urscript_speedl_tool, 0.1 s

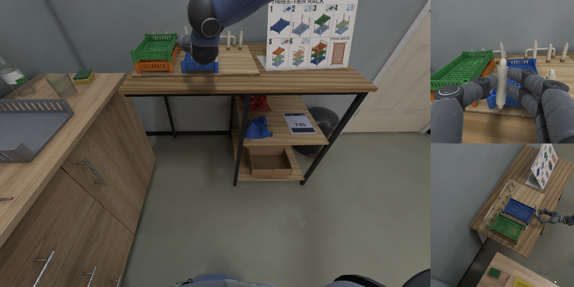R -87 222 757, -21 22 95, 97 17 18, 12, tips 0 -18 176, 15 17 177, -15 17 178. Base. Camera 380, 0 72 69, 100 0 0

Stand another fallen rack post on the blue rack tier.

speedl(in_tool([-0.021, -0.079, 0.113, 0.34, 0.34, -0.33]), a=5)
rq_move(255)
set_thumb([0.000, 0.000, 0.000])
set_index([0.000, 0.000, 0.000])
set_middle([0.000, 0.000, 0.000])
set_base([0.000, 0.000, 0.00])
